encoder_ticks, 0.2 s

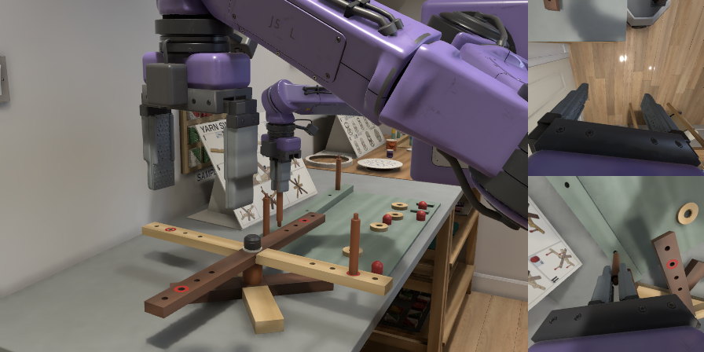R joints 53 49 120 97 -76 -113 12, 518 -252 142, 1 0 -100, -91 42 0, 14. L joints 116 120 92 127 25 159 -164, 261 500 354, 0 0 -100, -98 21 0, 94. Torso joints 825. Base. Camera -24 935 490, 43 -87 -24, -90 -44 0
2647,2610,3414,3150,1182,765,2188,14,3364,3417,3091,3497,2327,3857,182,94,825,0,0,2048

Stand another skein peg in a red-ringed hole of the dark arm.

2683,2636,3417,3249,1269,684,2216,0,3364,3417,3092,3497,2327,3857,181,94,825,0,0,2048
